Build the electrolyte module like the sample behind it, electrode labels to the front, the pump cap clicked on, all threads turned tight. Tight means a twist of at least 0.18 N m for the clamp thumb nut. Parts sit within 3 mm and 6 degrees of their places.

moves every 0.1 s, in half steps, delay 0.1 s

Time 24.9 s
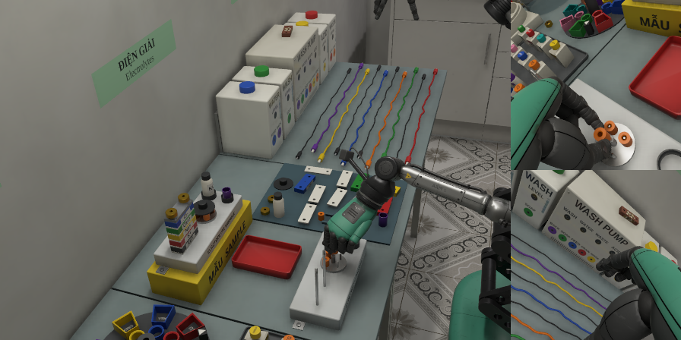C533 R599645673501600499407501536096t515488623i521606624m504606625r487607622l472604602e685648684 L527708481486597518577500564003t516467624i516442625m507455563r490458556l478458551e627668445

hold
L501500498
hold
hold
L500500500498500499500
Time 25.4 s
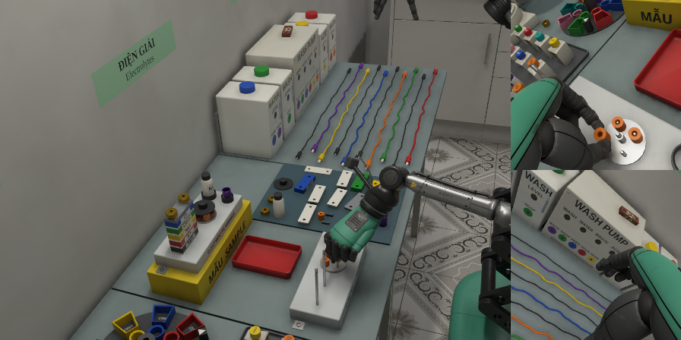C533 R599645673501600499407501536096t515488623i521606624m504606625r487607622l472604602e685648684 L528710479486597518579500562003t516467624i516442625m507455563r490458556l478458551e629668444

L500504500
L500506500
L500510500
L500512500
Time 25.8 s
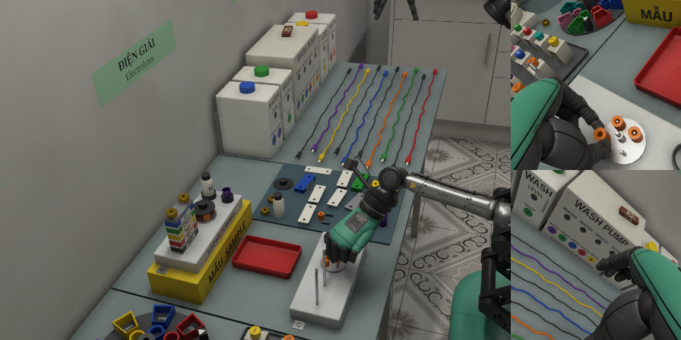C533 R599645673501600499407501536096t515488623i521606624m504606625r487607622l472604602e685648684 L528711479487598518579499562003t516467624i516442625m507455563r490458556l478458551e629668444

L500512500
L500510500
L500510500
L500512500
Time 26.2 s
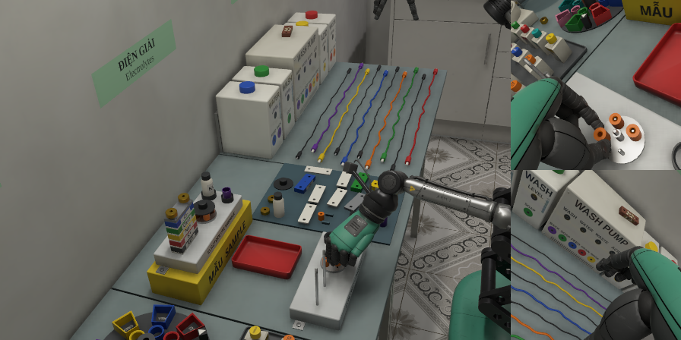C533 R599645673501600499407501536096t515488623i521606624m504606625r487607622l472604602e685648684 L528714479487598518579499562003t516467624i516442625m507455563r490458556l478458551e629669444

L500510500
L500506500
hold
hold
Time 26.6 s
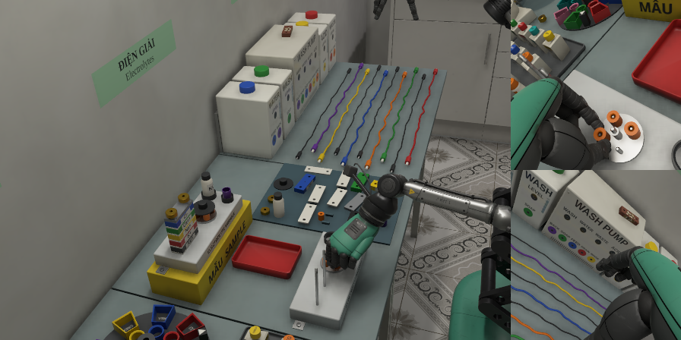C533 R599645673501600499407501536096t515488623i521606624m504606625r487607622l472604602e685648684 L528715479487598518579499562003t516467624i516442625m507455563r490458556l478458551e629669444

hold
L501498498t501495499i501505499r500499500
L501496498t500501500i500501500r500500499
Li500499500r500501500
L500494500t500502500i500499500r500501500
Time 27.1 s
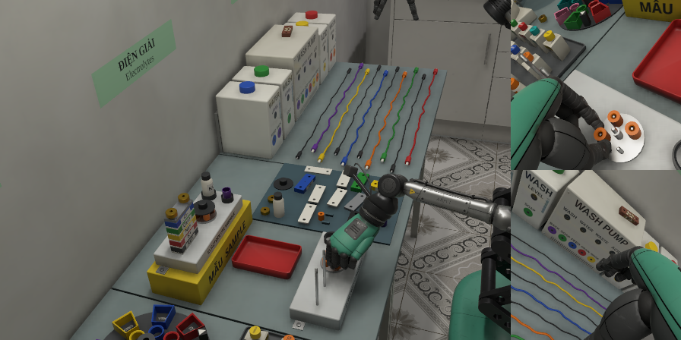C533 R599645673501600499407501536096t515488623i521606624m504606625r487607622l472604602e685648684 L528715479487598518579499562005t516468624i516441625m507455563r490458556l478458551e629669444

L500476500t500502500i500498500
L502454501t500502500i499497500r500499500
L500434503t500503500i499496500m500500501
L501428508i499495500m500502504r500500503l500500503
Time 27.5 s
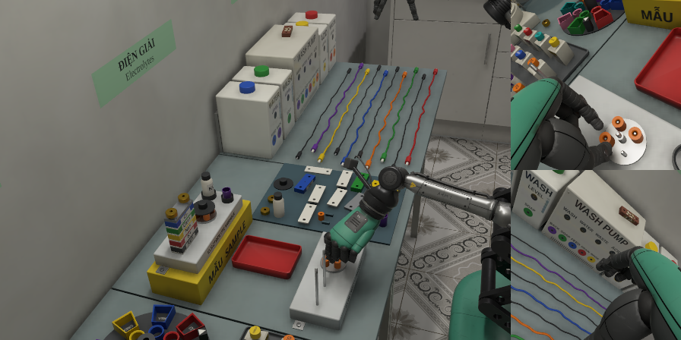C533 R599645673501600499407501536096t515488623i521606624m504606625r487607622l472604602e685648684 L528709479487598518579499562008t515471624i516438625m507455563r490458556l478458551e629668444

L500444518498496499500m500501507r500501503l500501504
L498470533497490497500t500501500m500501505r500501507l501502506
L495500557494484495500i500499500r500500504
L493520584492478493500m499500502r500500503l500500502
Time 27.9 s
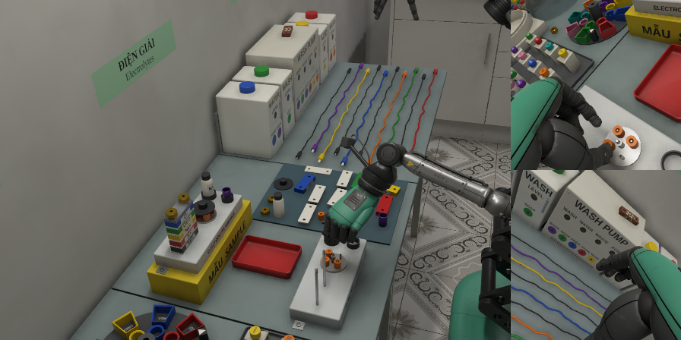C533 R599645673501600499407501536096t515488623i521606624m504606625r487607622l472604602e685648684 L528699484487598516576500565012t515472624i515434625m507457569r490459561l478460556e625668446

L492538610489472491500r500500502l500500502e407498565
L492546625489466491500m500500502r500500502
L491548632489464488500m500500502r500500502
L492552631491464486500m500500502r500500502
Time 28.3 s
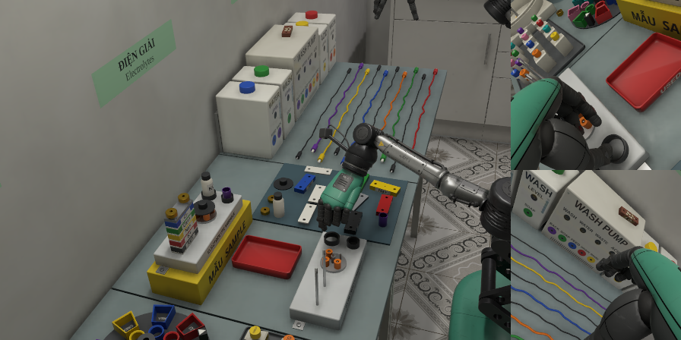C533 R599645673501600499407501536096t515488623i521606624m504606625r487607622l472604602e686648684 L525709510492600506558500582012t515473624i515433625m506457571r490459565l478460559e601668464

L491546620492468488500m500500502l501501501e421510625
L494538601495474490500m500500502
L498526575495480493500m500499502
L499516550498486496500
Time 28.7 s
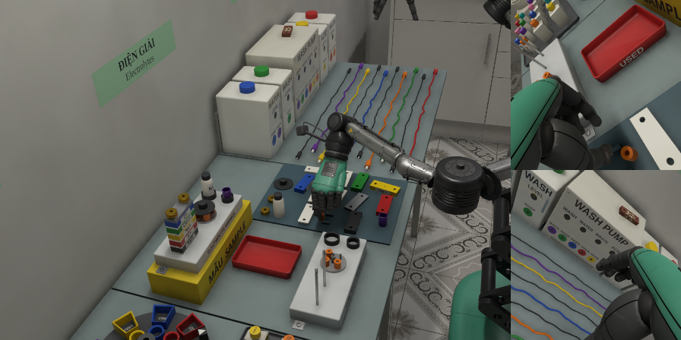C533 R599645673501600499407501536096t515488623i521606624m504606625r487607622l472604602e686648684 L524716529498600500542500591012t515473624i515433625m506457573r490459566l479461560e590670483

L499508526
hold
hold
hold
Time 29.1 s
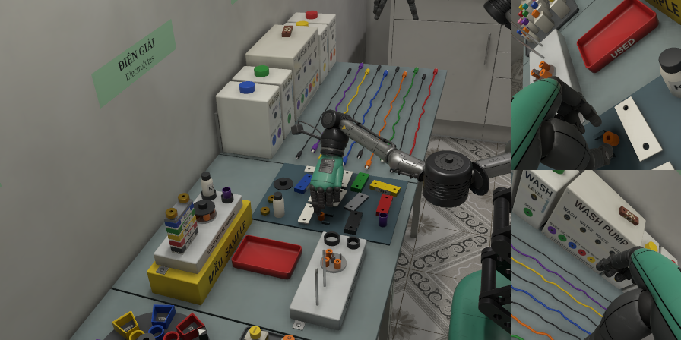C533 R599645673501600499407501536096t515488623i521606624m504606625r487607622l472604602e686648684 L524718534500600500537500593012t515473624i515433625m506457574r490459566l479461560e587671491

L500512500
L500526500
L501530498498500499500
L501524498
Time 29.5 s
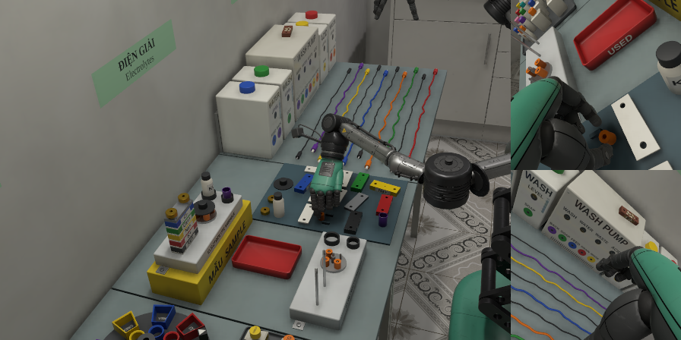C533 R599645673501600499407501536096t515488623i521606624m504606625r487607622l472604602e686648684 L524721534500600500538500593012t515473624i515433625m506457574r490459566l479461560e587672491

L500514500
hold
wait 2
Lt500496500i500505500
hold
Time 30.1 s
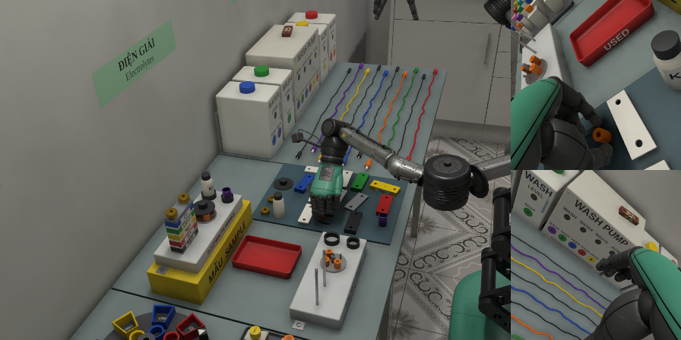C533 R599645673501600499407501536096t515488623i521606624m504606625r487607622l472604602e686648685 L524724534500600499538501593012t515473624i515433625m506457574r490459566l479461560e587674491

Lt500496500i500505500
Lt500497500i501505500
Lt499497500i500504500
Lt500497500i500503500
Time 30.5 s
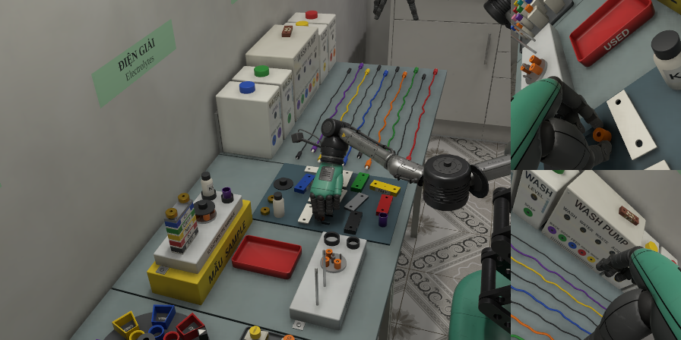C533 R599645673501600499407501536096t515488623i521606624m504606625r487607622l472604602e686648685 L524724534500600499538501593005t515468624i516439626m506456574r490459566l479461560e587674491

Lt500499500i500503499
Lt501495498i501507497m500500498r500500499l500500498
Lt501490497i502511496m500500497r500500497l500500497
Lt501489496m500500497l501500497
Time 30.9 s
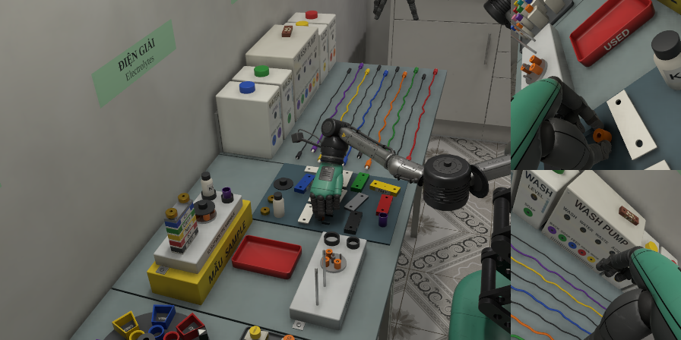C533 R599645673501600499407501536096t515488623i521606624m504606625r487607622l472604602e686648685 L524724534500600499538501593004t515468624i516442625m506456573r490459565l479461559e587674491

L501490498500502500500t501489497m500500497r500500497l501500497
L501472496500504500500m500500497r500500497
L501460490500512500500m500500497l500500498
L502462483500524500500m500500497r500500497l500500498
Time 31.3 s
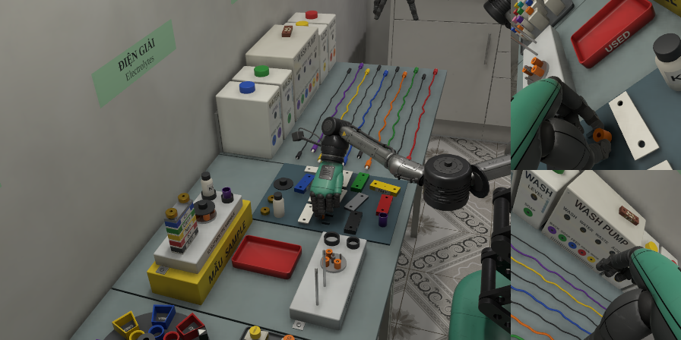C533 R599645673501600499407501536096t515488623i521606624m504606625r487607622l472604602e686648685 L524720533500600499540501592003t515467624i516442625m507456569r490460561l479461555e587672489

L504470471500540500500e521480439
L506476460500556500500m500500497r500499497l500499498e534482418
L506480450500568500500e549488404
L506478447500574500500m500500497r500499498l500499498e561492399
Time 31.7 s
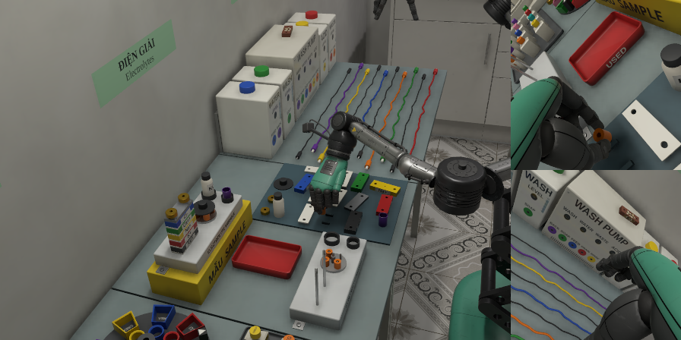C533 R599645673501600499407501536096t515488623i521606624m504606625r487607622l472604602e685648685 L524715528500600499562501579003t515467624i516442625m507456567r490460559l479461553e591669479

L508478446500576500500e567494407
L508480446500578500500m500499498r499499498l500499499
L506480444500578500500
L509488444501578498500
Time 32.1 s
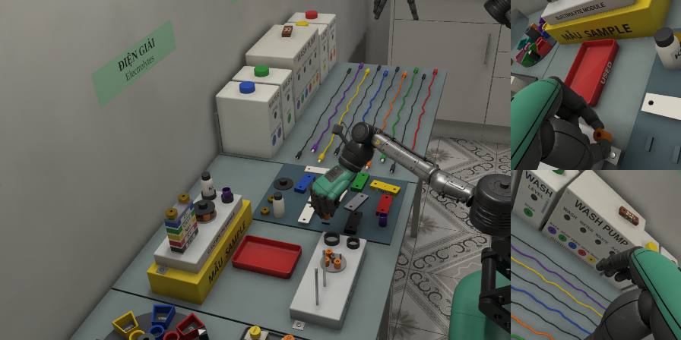C533 R599645673500600499407501536096t515488623i521606624m504606625r487607622l472604602e686647684 L526711517500600499593501535003t515467624i516442625m507456564r490459557l479460552e605668460

L506488444501578498500
L506492444501578498500
L506492444502578501500
L507492443502578501500
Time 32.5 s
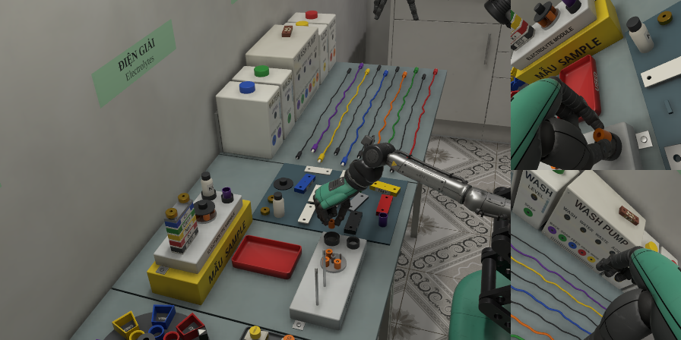C533 R599645673501600499407501536096t515488623i521606624m504606625r487607622l472604602e686647685 L528708504501600499597499474003t515467624i516442625m507455563r490458556l478459551e621668448

L507494443500578500500
L506496444500578500500
L504498450500574500500
L504504456500566500500
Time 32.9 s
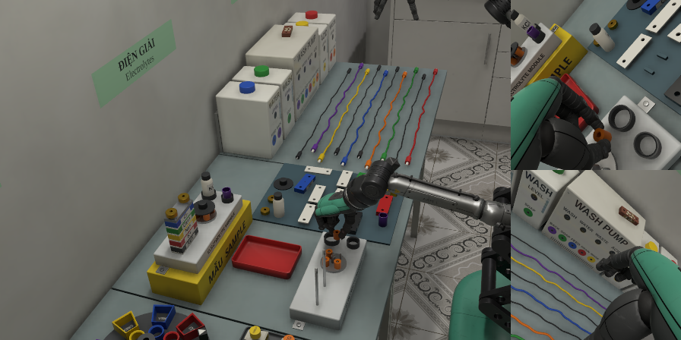C533 R599645673501600499407501536096t515488623i521606624m504606625r487607622l472604602e686647685 L529707494500600500574500432003t515467624i516442625m507455563r490458556l478459551e623667447

L505512467501554498500
L504516477501538498500
L503512487500522500500
hold
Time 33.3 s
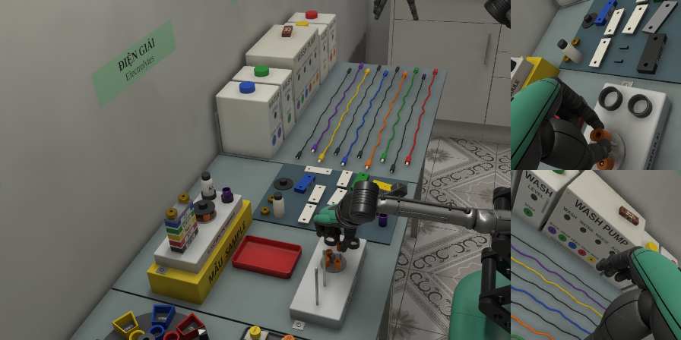C533 R599645673501600499407501536096t515488623i521606624m504606625r487607622l472604602e686647685 L530709487501600501543500410003t515467624i516442625m507455563r490458556l478459551e619668449

hold
L500498500
hold
L500500500
L499502502
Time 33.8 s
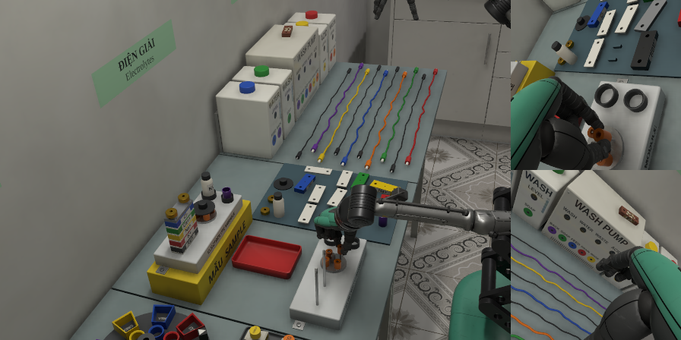C533 R599645673501600499407501536096t515488623i521606624m504606625r487607622l472604602e686647685 L530710486500600500539500408003t515467624i516442625m507455563r490458556l478459551e618668450

L500506500501500498500
L500510500
L500512500
L500512500
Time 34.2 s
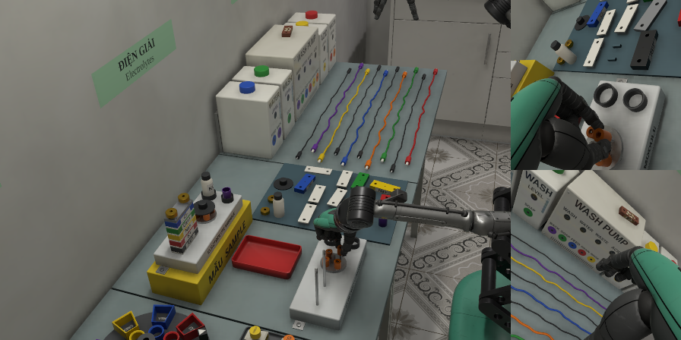C533 R599645673501600499407501536096t515488623i521606624m504606625r487607622l472604602e686647684 L530711486501600501539500408003t515467624i516442625m507455563r490458556l478459551e618669450

L500510500
L501510498
L501510498
L500512500
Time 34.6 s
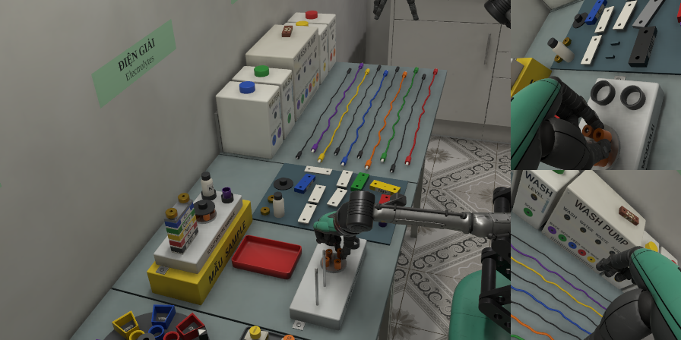C533 R599645673501600499407501536096t515488623i521606624m504606625r487607622l472604602e686647684 L530714486501600501539500408003t515467624i516442625m507455563r490458556l478459551e618669450

L500508500
L500504500
hold
hold
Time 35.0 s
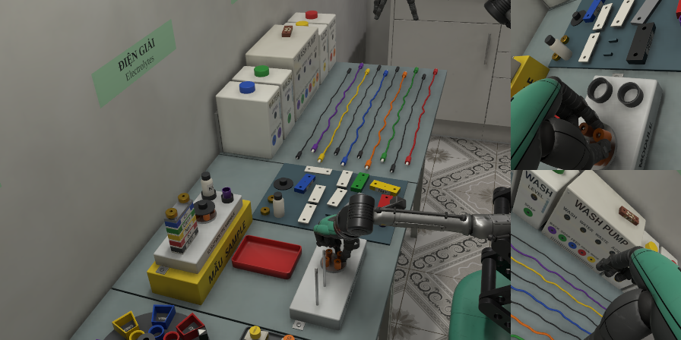C533 R599645673501600499407501536096t515488623i521606624m504606625r487607622l472604602e686647684 L530715486501600501539500408003t515467624i516442625m507455563r490458556l478459551e618669450

L502498501t501492498i501507498r500499500l500499500
L502496501t500497499i500502499l500499500
L500496500t500501500i500499500r500501500l500501500
L500494500t500502500i500499500r500501500l500501500
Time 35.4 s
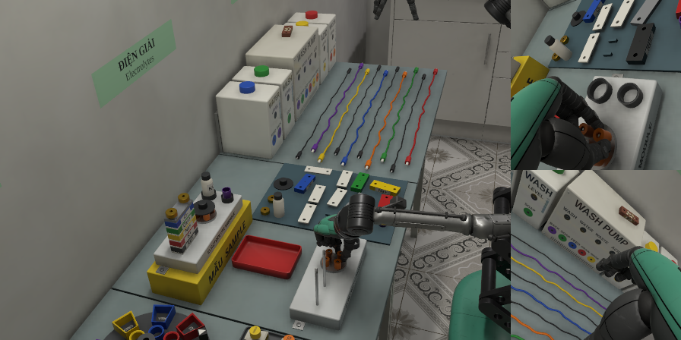C533 R599645673501600499407501536096t515488623i521606624m504606625r487607622l472604602e686647684 L530715486501600501539500408004t515467624i516441625m507455563r490457556l478458551e618669450

L502482501t500502500i500499500
L506468505t500502500i500498500
L512466513500498500500t500505500i499493500m500500502r500500501l501500501
L522472524500494500500t500507500i499491500m500499504r500501502l501502503
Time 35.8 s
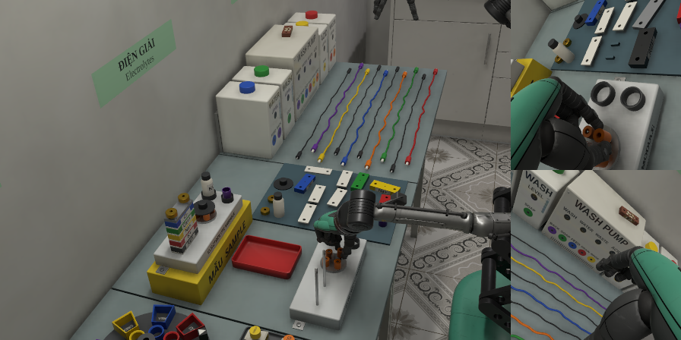C533 R599645673501600499407501536096t515488623i521606624m504606625r487607622l472604602e686647684 L531711487501600501539500408008t515470624i516439625m507455563r490459556l478459551e619668449

L537488540500492500500t500505500m500501506r500501506l501501505
L552502556500488500500m500501503r500501504
L568512575500486500500m500502505r500500503l500500502
L577514585500482500500r500500502l500500502
